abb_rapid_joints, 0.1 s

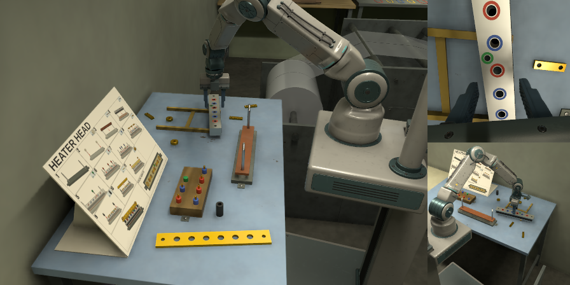R joints -8 52 -40 98 43 47 17, 565 -186 71, 0 0 -100, -94 -34 0, 53. Torso joints 549. Base. Camera 162 1023 702, 27 -80 -54, -95 -32 -1
MoveAbsJ [-7.5,51.7,-39.9,97.9,43.5,46.7,17.5], vmax, fine, tool0;
g_MoveTo 53.0;
Set_torso [549.5];
Set_base [0.0,0.0,0.0];

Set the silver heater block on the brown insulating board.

MoveAbsJ [-6.9,52.9,-38.8,97.8,44.3,45.4,17.0], vmax, fine, tool0;
